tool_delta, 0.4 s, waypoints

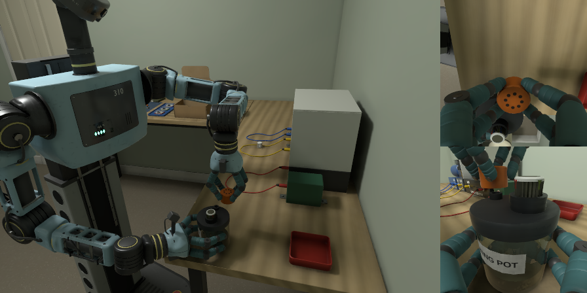R -42 524 577, 88 13 46, 46 -1 -89, 75, tips 19 -45 131, 19 47 131, -19 47 131, -19 -45 132. L 3 439 634, 0 100 0, 97 0 -25, 17, tips 19 17 129, 19 -17 130, -19 -18 130, -19 18 130. Base. Camera 1364, -2 42 91, 100 4 0

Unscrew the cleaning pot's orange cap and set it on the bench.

R500500500500500500485t500542490i500438476m500438476r500559477 L542513562500500584485t499486494i500527486m500526487r500473487
